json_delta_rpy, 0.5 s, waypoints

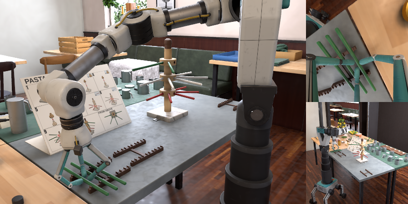R 467 194 -4, -5 -11 -99, 99 9 -6, 17, tips 0 -14 167, 13 7 168, -13 8 167. Base. Camera 81 817 470, 26 -92 -29, -96 -27 -1

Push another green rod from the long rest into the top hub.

{"arm": {"position": {"x": 0.0, "y": 0.0, "z": -2.0}, "rotation": {"roll": 0.0, "pitch": -0.1, "yaw": 0.0}, "grip": 0.03, "thumb": {"thumb_x": 0.0, "thumb_y": 8.6, "thumb_z": 0.5}, "index": {"index_x": -0.6, "index_y": -0.6, "index_z": 0.1}, "middle": {"middle_x": 7.9, "middle_y": -4.6, "middle_z": 0.2}}, "base": {"forward": 0.3, "left": -0.4, "turn_left": 0.0}}
